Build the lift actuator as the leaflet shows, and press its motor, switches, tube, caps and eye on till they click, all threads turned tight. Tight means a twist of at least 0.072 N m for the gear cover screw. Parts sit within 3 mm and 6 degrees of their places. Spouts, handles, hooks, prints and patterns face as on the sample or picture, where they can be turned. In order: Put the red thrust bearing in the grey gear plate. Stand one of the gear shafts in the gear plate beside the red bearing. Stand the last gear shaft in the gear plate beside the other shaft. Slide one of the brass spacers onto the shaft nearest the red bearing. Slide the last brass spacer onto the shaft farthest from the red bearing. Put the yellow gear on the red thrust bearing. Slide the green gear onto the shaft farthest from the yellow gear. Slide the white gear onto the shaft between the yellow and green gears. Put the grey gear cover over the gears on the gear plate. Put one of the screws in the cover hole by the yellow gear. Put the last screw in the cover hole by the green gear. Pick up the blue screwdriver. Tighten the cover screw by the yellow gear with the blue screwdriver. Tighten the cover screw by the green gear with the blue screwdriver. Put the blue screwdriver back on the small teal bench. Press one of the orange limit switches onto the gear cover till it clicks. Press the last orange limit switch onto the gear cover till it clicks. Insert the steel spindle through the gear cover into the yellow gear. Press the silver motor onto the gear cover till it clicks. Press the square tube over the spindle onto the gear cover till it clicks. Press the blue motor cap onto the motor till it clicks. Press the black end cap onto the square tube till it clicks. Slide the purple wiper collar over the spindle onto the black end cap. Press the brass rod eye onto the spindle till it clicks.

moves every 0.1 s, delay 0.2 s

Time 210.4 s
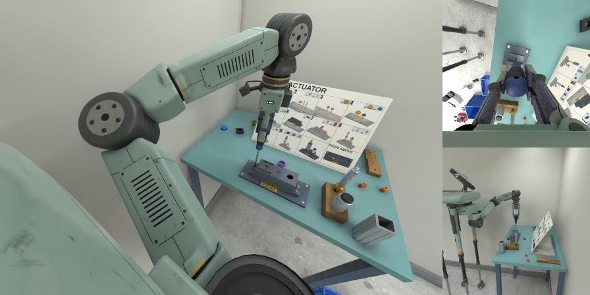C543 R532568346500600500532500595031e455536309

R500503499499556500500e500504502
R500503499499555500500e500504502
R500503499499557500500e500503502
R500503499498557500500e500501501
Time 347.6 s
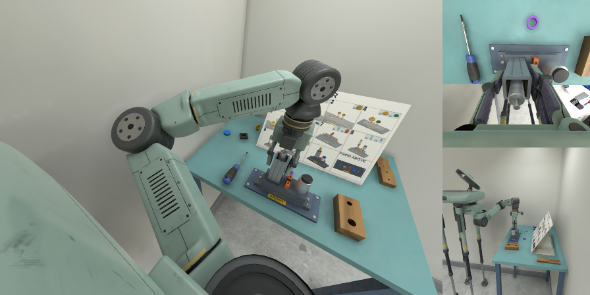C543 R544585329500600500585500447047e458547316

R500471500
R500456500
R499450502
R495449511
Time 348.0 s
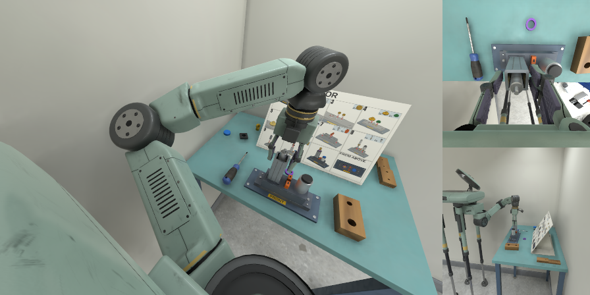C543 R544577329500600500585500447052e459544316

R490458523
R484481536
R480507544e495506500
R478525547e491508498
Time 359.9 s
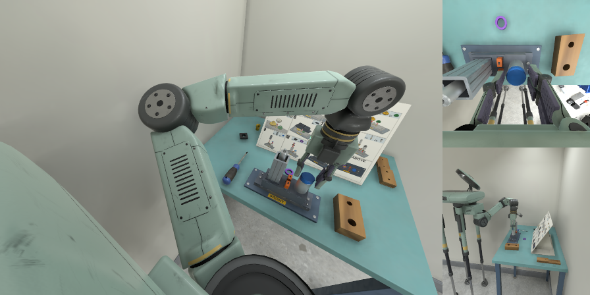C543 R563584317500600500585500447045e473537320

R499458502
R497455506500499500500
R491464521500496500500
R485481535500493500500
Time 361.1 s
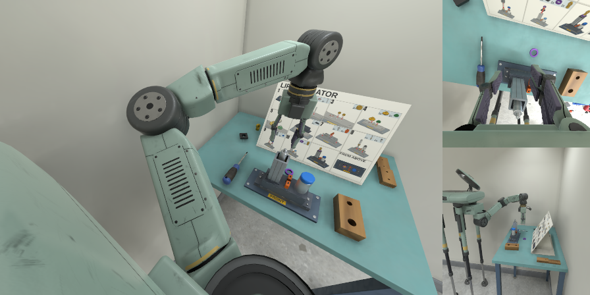C543 R550575349500600499594500466054e468538318

R481525547501491500500
R482525546501491500500
R482525546501491500500
R481525547501491500500
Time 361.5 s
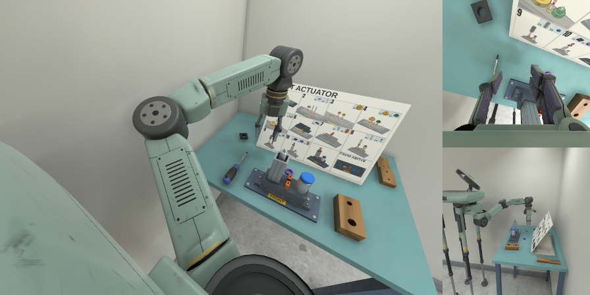C543 R542585369500600499598500479054e468544321

R481525547501491500500
R483524544501491500500
R484522540501492500500
R488519533501494500500
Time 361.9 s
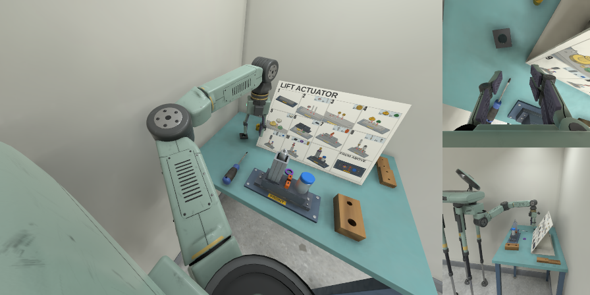C543 R534595388500600499600499492054e471550325

R493518522501496500500
R497518510
R500511503
R500505501
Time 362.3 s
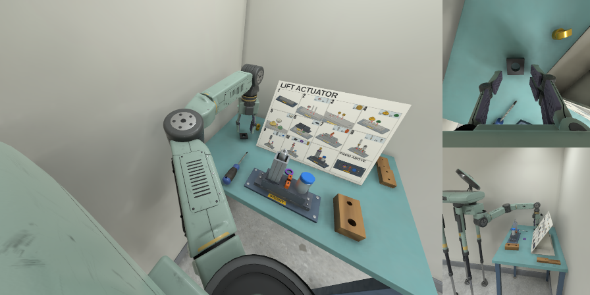C543 R528604402501600499600499501054e476555329

hold
R500500500
hold
hold
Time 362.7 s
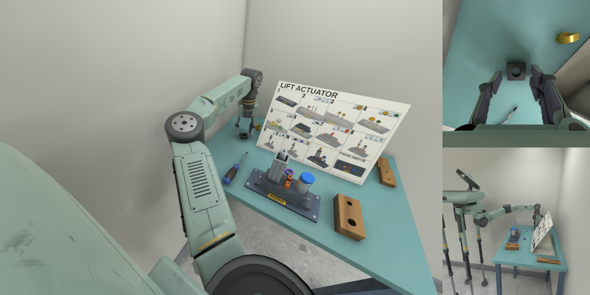C543 R528607402500600500600500501054e476557329

hold
hold
R500499500
hold
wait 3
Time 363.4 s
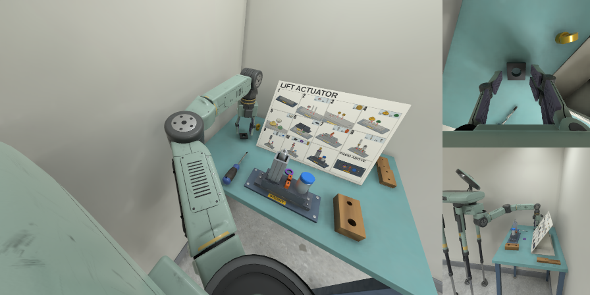C543 R528607402500600500600500501054e476556329

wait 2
R500507500500499501500
R500513500
R501515500
R500511501
R500506501
hold
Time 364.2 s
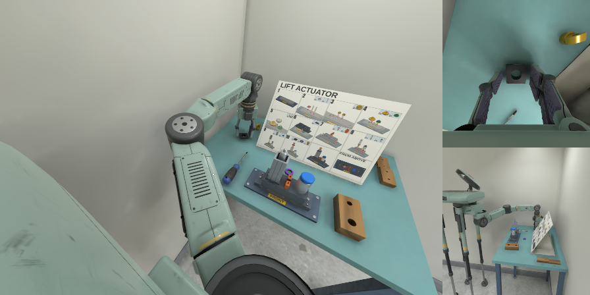C543 R528611402500600500600500502054e476558329

hold
hold
R499500499500500500460
R499500499500500500460
R499500500500500500460
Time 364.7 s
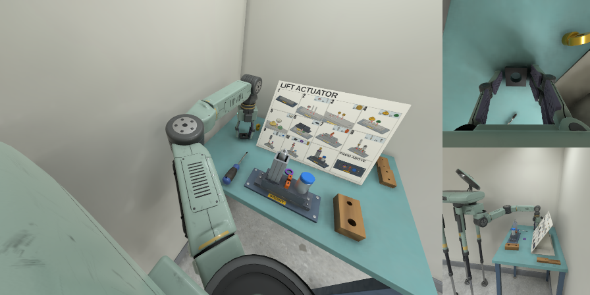C543 R528612403500600500600500502054e476559330

R500500500500500500460
R500500500500500500460
R500500500500500500490
R500500500500500500490
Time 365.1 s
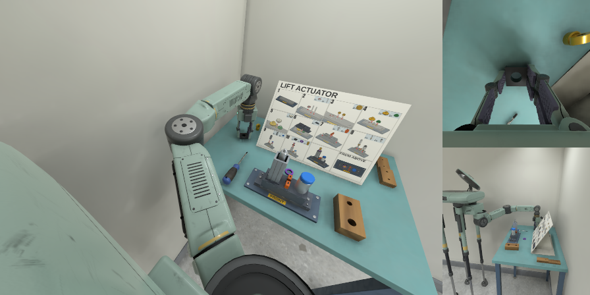C543 R528612402500600500600500502040e476559330

R500500500500500500490
hold
hold
hold
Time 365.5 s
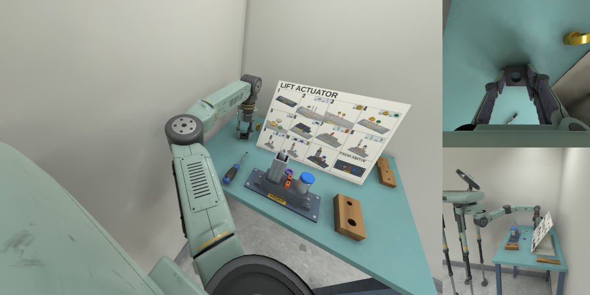C543 R528612402500600500600500502039e475559330

hold
R502493491500496500500
R505485480500492500500
R507475469501488500500e483487489
R509469462500485500500
R510466457499484500500
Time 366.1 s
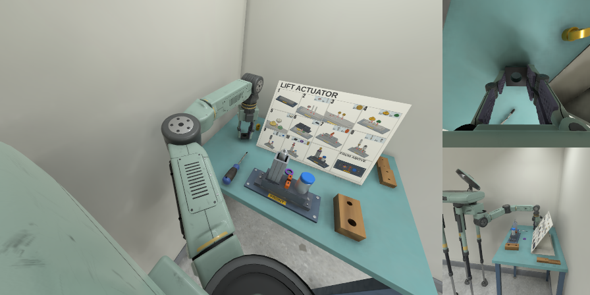C543 R529610399499600500600500508039e473557328

R510466456499483500500
R510466455499483499500
R510465456499483499500
R510465457499483500500
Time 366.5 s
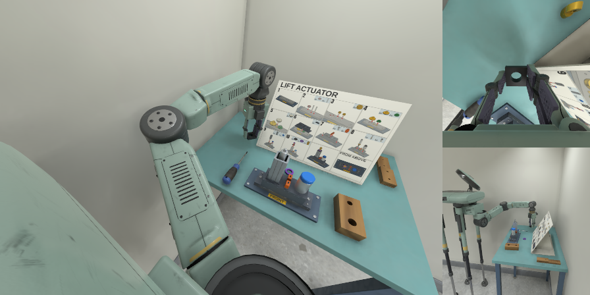C543 R533596382499600501596500529039e466548322

R510466457499483500500
R510467457498483500500e496478485
R510465455498483500500e497488491
R510465455499483500500e498491493
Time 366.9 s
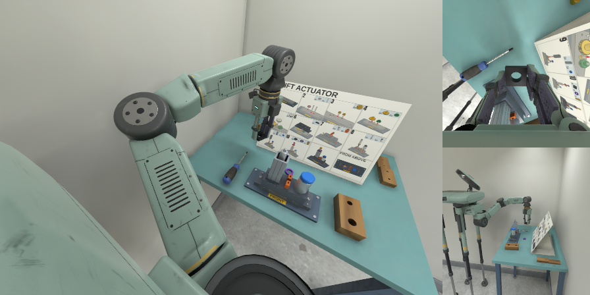C543 R537582364500600502586499552039e462538315

R511466457499483500500e500494496
R511466457499483500500e504496500
R510469459499484500500e505495501
R509477463499486500500e504494499
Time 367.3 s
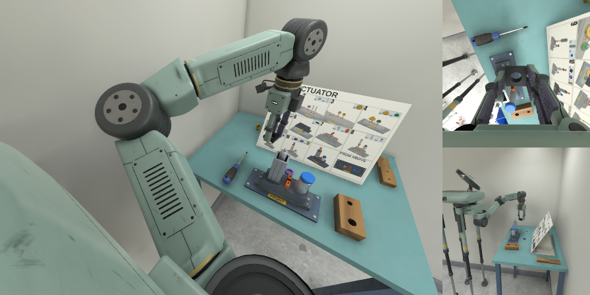C543 R541568346500600501570499571039e461533311

R507488469499489500500e502495498
R504503482499493500500e499501500
R502512494
R501511500
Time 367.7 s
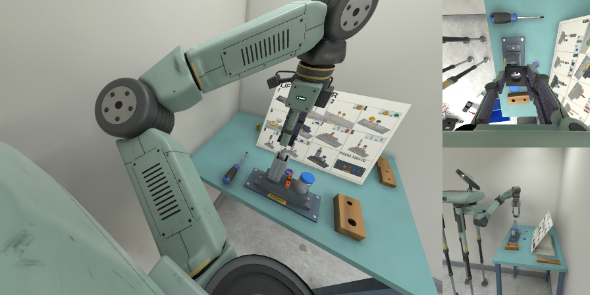C543 R544559330500600501555499584039e463531311

R500505500
hold
hold
hold
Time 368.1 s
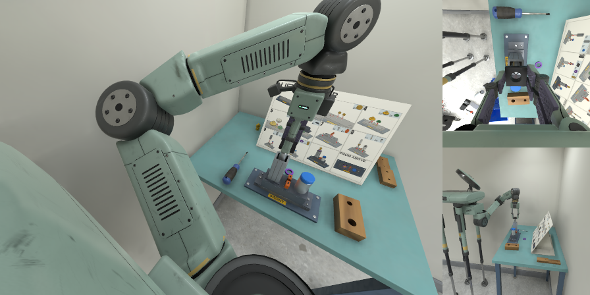C543 R545562329500600500553500585039e462532311

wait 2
R500501500
R499502500
R498503501500500499500
R499504501
R500505500
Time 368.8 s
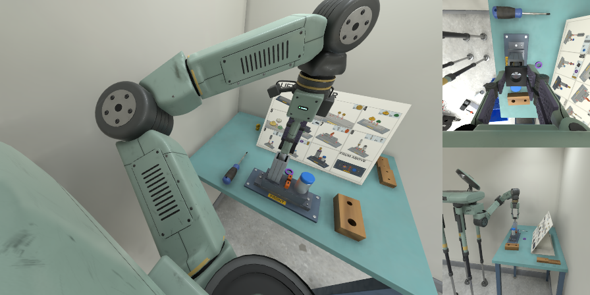C543 R545563329500600500553500585039e462533311

R500506499
R500506500
R500506500
R500505500
